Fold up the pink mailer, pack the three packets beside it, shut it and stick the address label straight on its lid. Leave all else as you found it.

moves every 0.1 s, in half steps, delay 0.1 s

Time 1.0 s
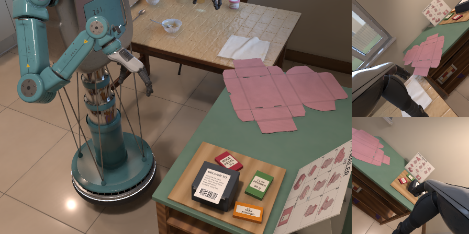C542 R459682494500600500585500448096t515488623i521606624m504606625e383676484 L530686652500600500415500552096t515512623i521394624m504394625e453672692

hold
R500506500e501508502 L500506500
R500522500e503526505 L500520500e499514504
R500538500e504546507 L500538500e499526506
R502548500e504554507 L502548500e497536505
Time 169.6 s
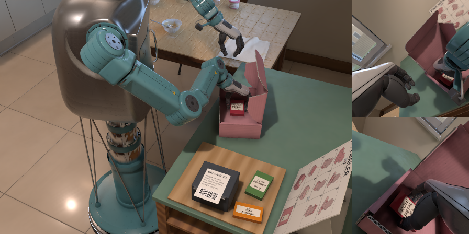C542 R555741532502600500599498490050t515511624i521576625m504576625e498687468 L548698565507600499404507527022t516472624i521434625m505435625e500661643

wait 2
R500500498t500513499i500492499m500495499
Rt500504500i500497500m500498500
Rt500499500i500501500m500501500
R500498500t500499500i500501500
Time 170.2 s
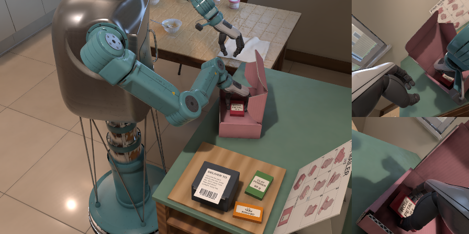C542 R555741532502600500599498490052t515510624i521577625m504576626e498687468 L548698565507600499404507527022t516472624i521434625m505435625e500661643

Rt500499500i500502500m500502500
Rt500498500i500502500m500503500
Rt500495500i500508500m500508500
Rt500490500i500513500m500513500
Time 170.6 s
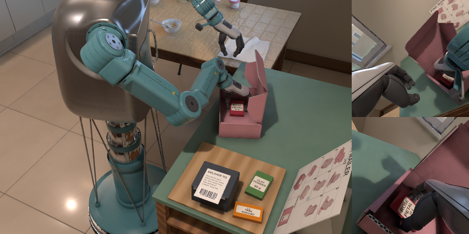C542 R555741532502600500599498490056t515508624i521579625m504579625e498687468 L548698565507600499404507527022t516472624i521434625m505435625e500661643

Ri500513500m500513500
Rt500495500m500509500
Rt500499500
hold
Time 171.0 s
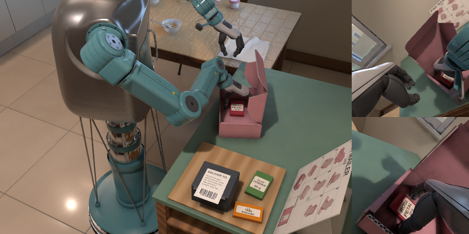C542 R555741532502600500599498490078t515499625i521592625m504592626e498687468 L548698565507600499404507527022t516472624i521434625m505435625e500661643

Rt500501500i500501500
hold
R500494500
R498466501
R496436501
R494422501
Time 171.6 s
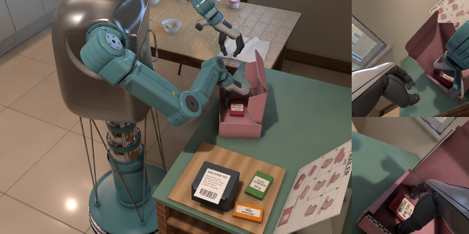C542 R555738532502600500599498490079t515500625i521594625m504594626e498687468 L548698565507600499404507527022t516472624i521434625m505435625e500661643

R491424496e517478488
R468446470e505490462
R446470442e487508433
R433484429e473514422
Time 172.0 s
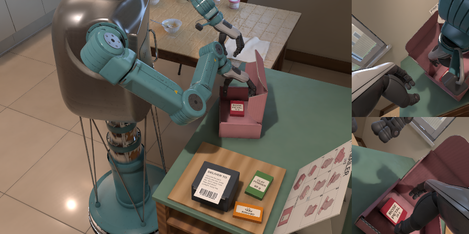C542 R551723530502600500599498490079t515500625i521594625m504594626e501683463 L548698565507600498404507527022t516472624i521434625m505435625e500661643

R434484425e469510421
R448488418e466502416
R464492407e464496409
R474494401e461488406
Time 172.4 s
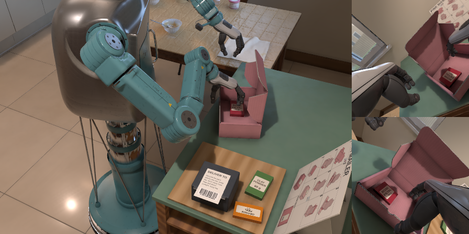C542 R538719514503600500599497490079t515500625i521594625m504594626e495685446 L548698565507600498404507527022t516472624i521434625m505435625e500661643

R476494402e454480407
R478494402e448472407
R480492403500498502500e444462409
R494494412500486502500e445452411
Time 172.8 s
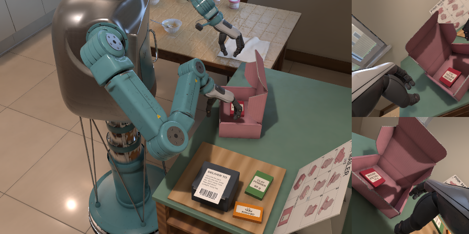C542 R533717493502600500599498490079t515500625i521594625m504594626e485681426 L548697565507600498404507527022t516472624i521434625m505435625e500661643

R506494423500472500500e448442418
R513494429500464500500e448436426
R514494431500462500500e447434436
R514492431500464500500
